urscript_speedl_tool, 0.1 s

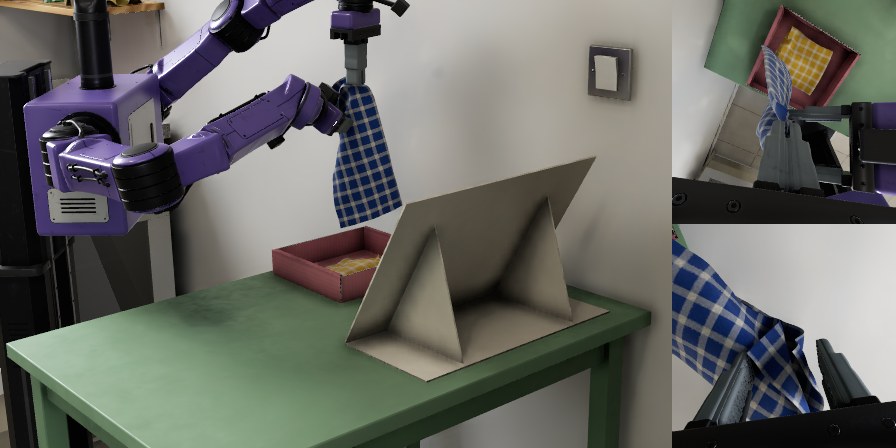R -20 385 2018, 28 28 92, -73 -56 39, 61. L 27 317 2010, -2 100 1, -57 0 -82, 2. Base. Camera 685, -1 28 96, 100 3 0

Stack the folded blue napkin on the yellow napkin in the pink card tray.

speedl(in_tool([-0.002, 0.027, 0.007, 0.00, 0.00, 0.00]), a=5) # right
rq_move(105) # right
speedl(in_tool([0.000, 0.000, 0.000, 0.00, 0.00, 0.00]), a=5) # left
rq_move(255) # left
set_base([0.000, 0.000, 0.00])
